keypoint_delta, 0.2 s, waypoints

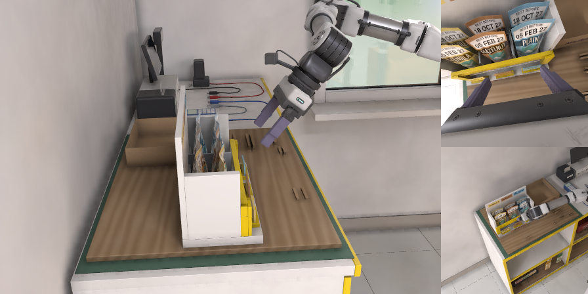R 83 366 936, -62 79 -2, -5 -1 100, 104. Base. Camera 527, -1 40 92, 100 3 0

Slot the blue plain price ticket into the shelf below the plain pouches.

R510463469491493494491493506 B500500500
